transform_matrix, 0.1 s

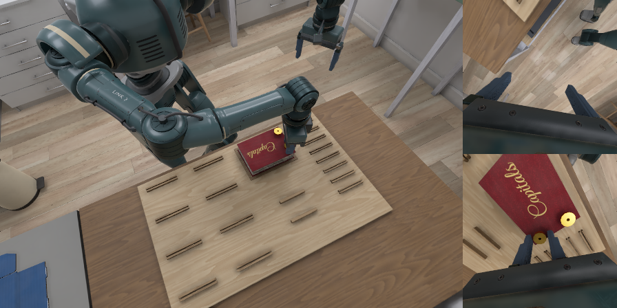R 531 -8 68, 0 -1 -100, -57 82 -1, 31. L 461 300 120, 1 0 -100, -100 4 -1, 110. Base. Camera 648 -397 700, -33 37 -86, 83 56 -8
right matrix: -0.822 -0.570 0.002 0.531 -0.570 0.821 -0.013 -0.008 0.006 -0.011 -1.000 0.068; gripper: 0.031
left matrix: -0.036 -0.999 0.007 0.461 -0.999 0.036 -0.002 0.300 0.002 -0.007 -1.000 0.120; gripper: 0.110
base: 0.000 0.000 0.000

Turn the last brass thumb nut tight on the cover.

right matrix: -0.780 -0.626 -0.006 0.532 -0.626 0.780 -0.010 -0.008 0.010 -0.004 -1.000 0.068; gripper: 0.016
left matrix: -0.037 -0.999 0.007 0.461 -0.999 0.037 -0.003 0.300 0.002 -0.007 -1.000 0.120
